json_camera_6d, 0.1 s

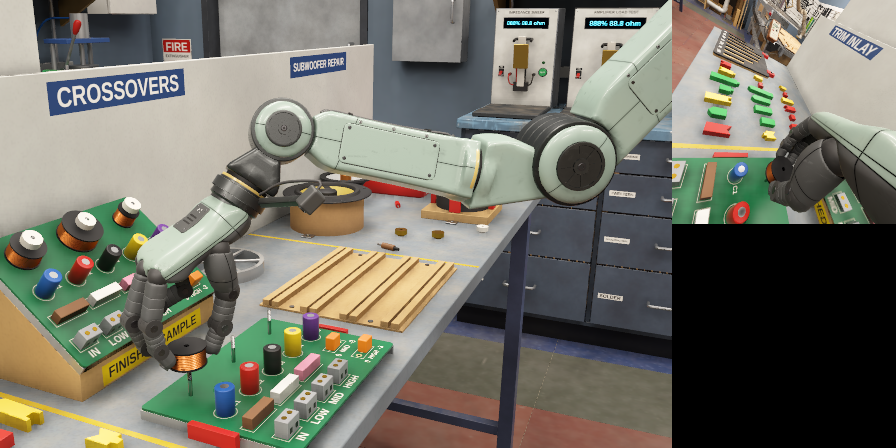R -165 135 789, -3 96 27, -86 11 -49, 36, tips 20 29 148, 31 84 150, 8 84 149, -13 52 67. Base. Camera 1279, 0 -96 -28
{"arm": {"position": [-0.165, 0.135, 0.789], "rotation": [0.505, 0.242, -0.829, -0.863, 0.113, -0.493], "gripper": 0.036, "thumb": [0.020, 0.029, 0.148], "index": [0.031, 0.084, 0.150], "middle": [0.008, 0.084, 0.149], "ring": [-0.013, 0.052, 0.067]}, "base": [0.000, 0.000, 0.000]}

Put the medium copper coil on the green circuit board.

{"arm": {"position": [-0.165, 0.138, 0.790], "rotation": [0.505, 0.239, -0.829, -0.863, 0.103, -0.495], "gripper": 0.021, "thumb": [0.021, 0.048, 0.143], "index": [0.030, 0.074, 0.148], "middle": [0.008, 0.074, 0.146], "ring": [-0.013, 0.052, 0.067]}, "base": [0.000, 0.000, 0.000]}
